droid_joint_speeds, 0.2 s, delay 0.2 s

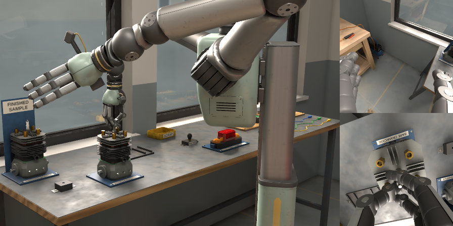R joints 115 43 -119 111 -73 11 113, 511 -246 217, 1 -1 -100, 74 67 0, 0, tips 0 1 141, 23 -9 141, 0 11 149, -23 -8 141. L joints 43 139 -43 142 -12 0 -146, 472 419 469, 86 -7 -50, -8 -100 0, 126, tips 0 76 145, 23 -74 147, 0 -74 147, -23 -74 147. Torso joints 767. Base. Camera -2 1462 661, 16 -96 -22, -99 -17 1

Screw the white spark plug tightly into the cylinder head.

[0.20, -0.12, -0.28, 0.01, 0.20, 0.11, 0.91, 1.00, 0.000, -0.067, 0.052, 0.000, 0.051, 0.023, 0.000, 0.042, 0.021, 0.000, 0.043, 0.021, 0.00, -0.01, -0.01, -0.01, 0.01, 0.00, -0.01, 0.00, 0.000, 0.000, 0.000, 0.000, 0.000, 0.000, 0.000, 0.000, 0.000, 0.000, 0.000, 0.000, 0.000, 0.000, 0.000, 0.00]
